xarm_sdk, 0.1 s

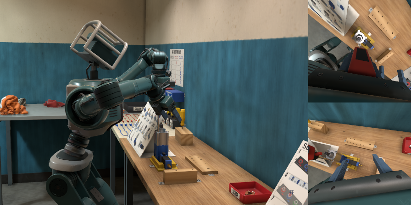R 400 -114 260, 46 46 -76, 71 -71 0, 77. L 329 26 308, 0 0 -100, 72 -70 0, 42. Base. Camera 433 -1677 548, -7 99 -14, 100 7 2
right.set_servo_cartesian([399.8, -114.4, 259.7, 179.9, -40.3, 45.0])
right.set_gripper_position(591)
left.set_servo_cartesian([329.4, 26.1, 307.7, -180.0, -0.2, 45.9])
left.set_gripper_position(323)
base.move(0.0, 0.0, 0.0)

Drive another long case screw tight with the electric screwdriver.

right.set_servo_cartesian([400.5, -114.5, 259.2, 180.0, -40.2, 44.9])
left.set_servo_cartesian([331.1, 26.5, 313.7, -179.6, 0.2, 46.9])
left.set_gripper_position(247)
base.move(0.0, -0.2, 0.0)
